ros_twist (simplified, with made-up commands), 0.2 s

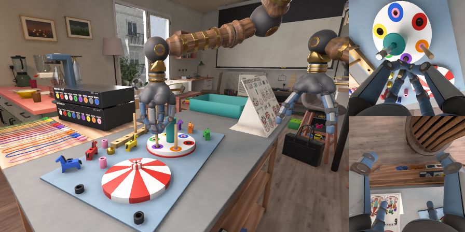R 408 11 130, 0 0 -100, 0 100 0, 195, tips 0 -110 179, 109 0 179, 0 109 179, -109 0 179. L 390 593 105, 5 2 -100, -23 -97 -3, 2, tips 0 9 177, 13 4 178, -4 -13 178, -9 0 177. Base. Camera -259 548 346, 96 -3 -28, -3 -100 0

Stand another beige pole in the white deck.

right_twist: {linear: {x: 0.000, y: 0.000, z: 0.000}, angular: {x: 0.00, y: 0.00, z: 0.00}}
right_gripper: {position: 0.195}
right_thumb: {thumb_x: 0.000, thumb_y: 0.000, thumb_z: 0.000}
right_index: {index_x: 0.000, index_y: 0.000, index_z: 0.000}
right_middle: {middle_x: 0.000, middle_y: 0.000, middle_z: 0.000}
right_ring: {ring_x: 0.000, ring_y: 0.000, ring_z: 0.000}
left_twist: {linear: {x: 0.002, y: 0.002, z: 0.012}, angular: {x: 0.00, y: 0.00, z: 0.00}}
left_gripper: {position: 0.019}
left_thumb: {thumb_x: 0.000, thumb_y: 0.062, thumb_z: 0.003}
left_index: {index_x: 0.049, index_y: 0.001, index_z: 0.002}
left_middle: {middle_x: 0.010, middle_y: -0.049, middle_z: -0.002}
left_ring: {ring_x: -0.060, ring_y: -0.004, ring_z: 0.002}
cmd_vel: {linear: {x: 0.000, y: 0.000}, angular: {z: 0.00}}
